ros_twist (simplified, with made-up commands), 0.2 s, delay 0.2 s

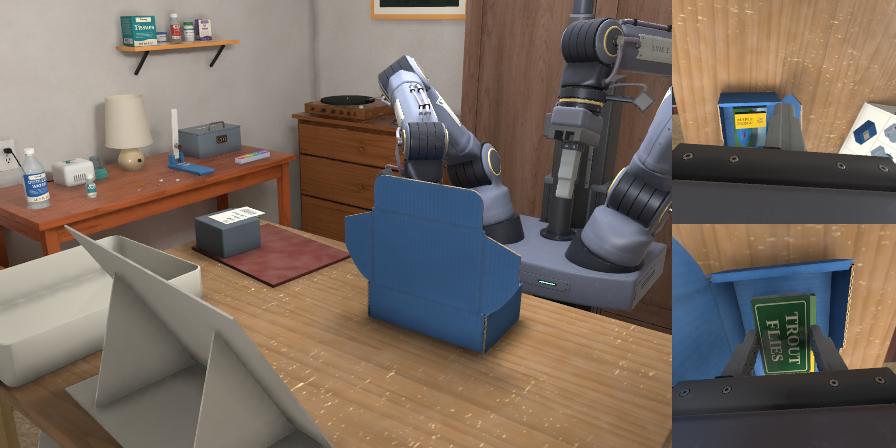R 533 -57 111, 0 -1 -100, -100 -4 0, 54. L 537 203 291, 26 2 -97, 96 5 26, 0. Base. Camera 1479 532 570, -72 -61 -33, -64 77 -1

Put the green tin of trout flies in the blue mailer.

right_twist: {linear: {x: 0.001, y: 0.001, z: 0.002}, angular: {x: -0.01, y: 0.00, z: 0.04}}
right_gripper: {position: 0.051}
left_twist: {linear: {x: 0.000, y: 0.000, z: 0.000}, angular: {x: 0.00, y: 0.00, z: 0.00}}
left_gripper: {position: 0.000}
cmd_vel: {linear: {x: 0.000, y: 0.000}, angular: {z: 0.00}}
